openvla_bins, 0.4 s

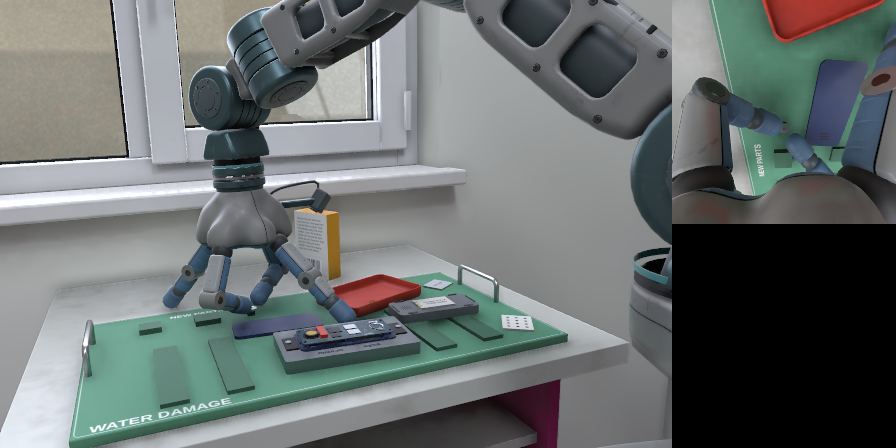R -101 115 663, 7 98 18, -42 19 -89, 14, tips 0 -16 128, 124 0 139, 0 17 127, -124 0 138. Camera 246, -3 -98 -20

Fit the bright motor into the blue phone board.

128 129 128 128 128 128 6 128 132 128 128 128 128 128 124 128 128 128 128
